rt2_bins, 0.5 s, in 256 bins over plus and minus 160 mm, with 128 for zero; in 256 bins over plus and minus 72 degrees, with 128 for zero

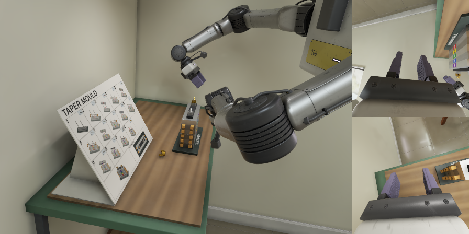R 362 -511 201, -68 21 -71, 30 96 0, 55. L 295 -80 153, -41 -50 -76, 77 -64 0, 38. Base. Camera 532 766 542, -5 -92 -38, -100 2 8

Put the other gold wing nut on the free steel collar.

0 169 170 111 126 122 131 106 128 128 128 128 128 128 153 128 128 128
